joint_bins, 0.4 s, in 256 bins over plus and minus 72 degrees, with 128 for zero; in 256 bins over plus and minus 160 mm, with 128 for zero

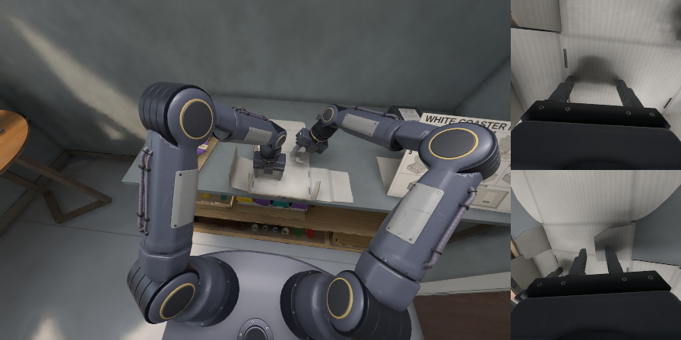R joints 13 49 28 79 -21 57 19, 559 -102 42, 1 40 -92, -2 -92 -40, 35. L joints -30 48 -6 93 -18 50 39, 461 9 15, 0 0 -100, -1 -100 0, 82. Torso joints 412. Base. Head 7 54. Camera 43 8 635, 58 7 -81, 12 -99 0

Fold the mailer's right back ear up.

120 125 121 126 123 133 134 80 128 128 128 128 128 128 128 189 128 128 128 128 128 128
